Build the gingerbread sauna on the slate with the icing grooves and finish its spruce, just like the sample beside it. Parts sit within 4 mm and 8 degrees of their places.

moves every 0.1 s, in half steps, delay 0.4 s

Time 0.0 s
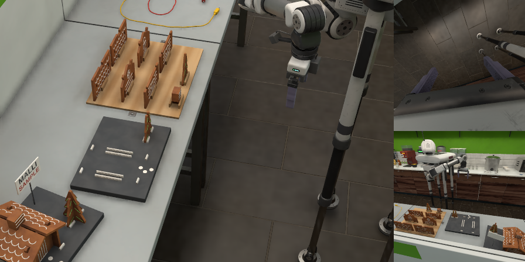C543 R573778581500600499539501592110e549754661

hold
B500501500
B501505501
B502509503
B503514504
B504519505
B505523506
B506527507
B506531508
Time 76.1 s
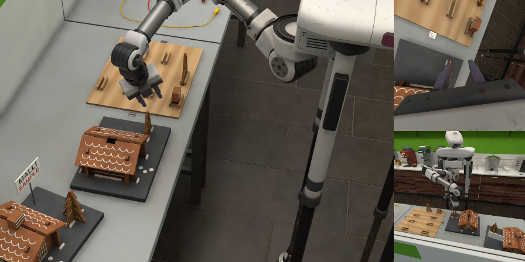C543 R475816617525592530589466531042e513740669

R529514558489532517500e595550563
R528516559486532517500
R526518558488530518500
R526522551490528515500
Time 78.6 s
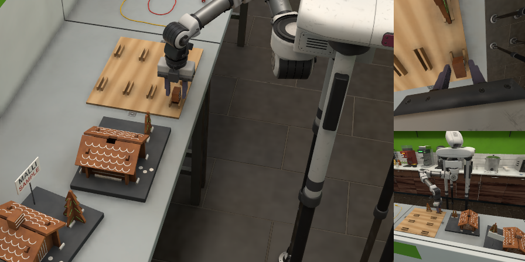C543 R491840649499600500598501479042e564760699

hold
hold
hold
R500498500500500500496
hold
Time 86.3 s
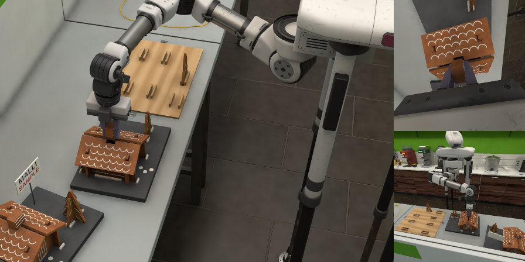C543 R448814575499600499598501478022e497748652

hold
R500500500500502500520
hold
R500500500500500500500
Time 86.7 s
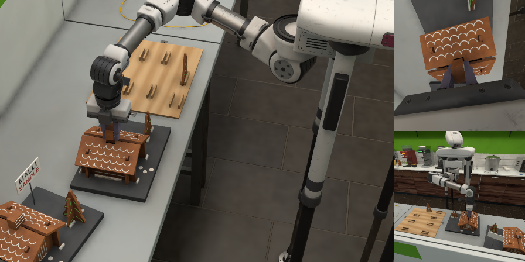C543 R448816575499600499598501478022e496749652

hold
hold
hold
R500484500
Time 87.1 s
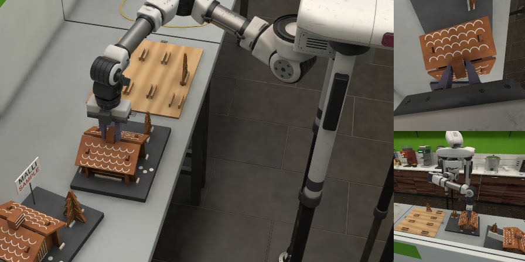C543 R448816575499600499597501478037e496749652

R502466501
R503448507
R508442517
R523456549
R538480580500500500482
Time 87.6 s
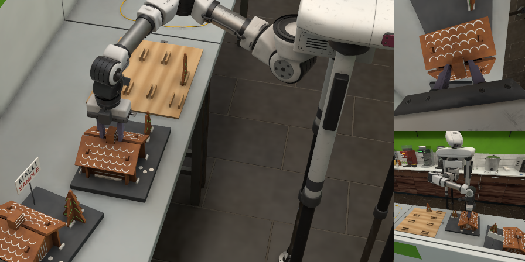C543 R448814575499600499598501478042e497747652

R544496597
R544502599
R544504599
R545506598
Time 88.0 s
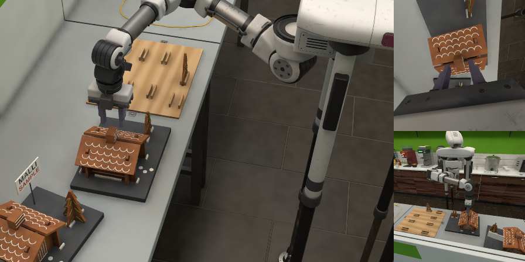C543 R450805580499600499598501478042e501743656

R545506598
R544506599
R544506599
R545506598
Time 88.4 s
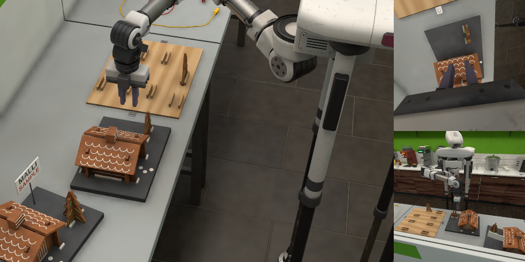C543 R460805600498600499598501478024e516742673

R545506598
R543506598
R543506598501500498500
R545506598
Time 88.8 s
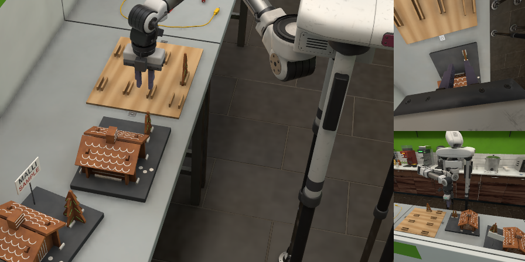C543 R470806621498600499598501478024e534744686

R544506599
R544506599
R545510598
R542512595
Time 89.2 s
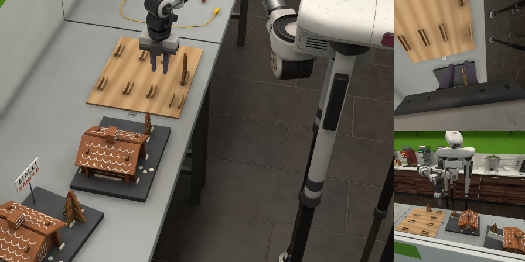C543 R480807642499600500598501478024e555747695

R539518586
R533522570
R519522544
R507518522
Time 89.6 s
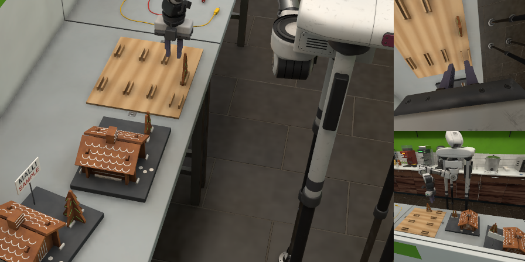C543 R490809663499600500598501478024e575751698

R503514507
R502508501
R500504500
hold
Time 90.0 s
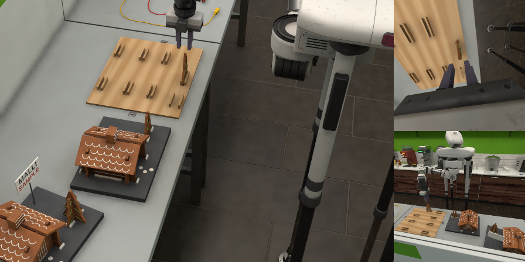C543 R498813678499600500598501478024e586755698

hold
hold
R501508498500498500500
R501518498
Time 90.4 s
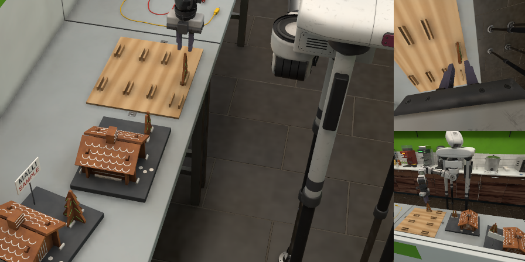C543 R498815679500600500598500478024e587756698

R501528498
R501534498
R500532500
R500524500
R500512500503500499500
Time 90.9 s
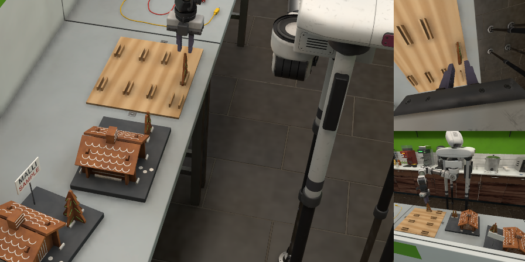C543 R498817679500600500598500479024e586757698

hold
R500500500500500500500
R500500500500500500482
hold
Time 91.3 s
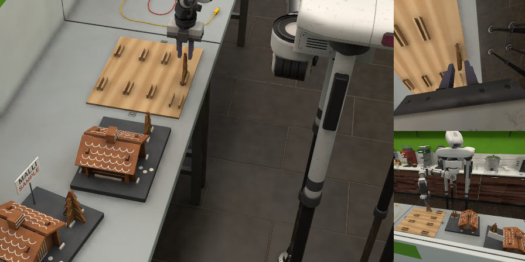C543 R498823679500600500598500479024e586759698

hold
hold
hold
hold
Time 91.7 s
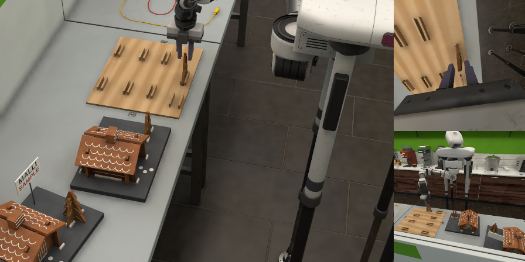C543 R498824679500600501598500479024e586759698

hold
hold
R500500500500500500497
hold
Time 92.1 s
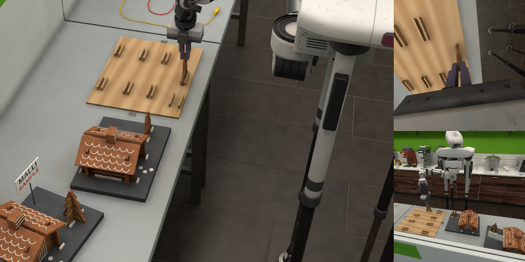C543 R498824679500600501598500479006e586759698

hold
R500482500
R499464497500498500500
R493448481500488500506
R487442462498478499500
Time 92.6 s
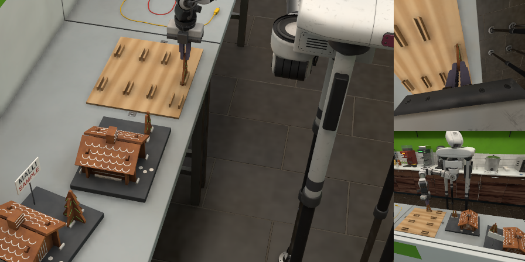C543 R498824679500600501598500479006e586759698

R481452449498468499500
R480468441500462500500
R477478437499460502500
R477480437500462500500
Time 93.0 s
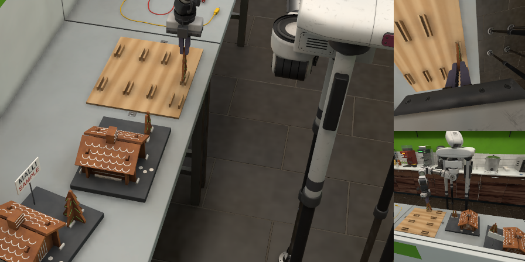C543 R497815676500600501599500484006e585756698

R477478437498462499500
R477478437498460499500
R477480437499460502500
R477480437499462502500
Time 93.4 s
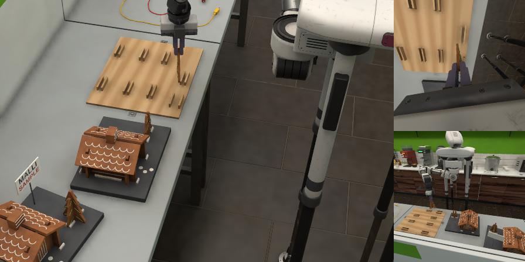C543 R492808662500600501599500515006e574752698

R477478437500462500500
R476478438500460500500
R477480437498460499500
R477480437498462499500
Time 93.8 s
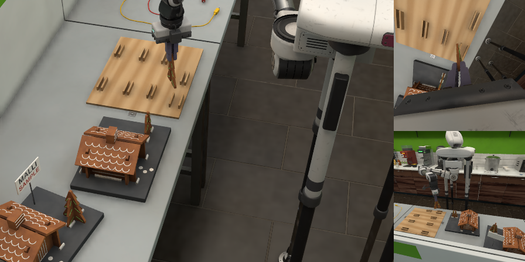C543 R487803648499600500590500543006e563751697

R477478437500462500500
R477478437500460500500
R477480437499460502500
R477480437499462502500
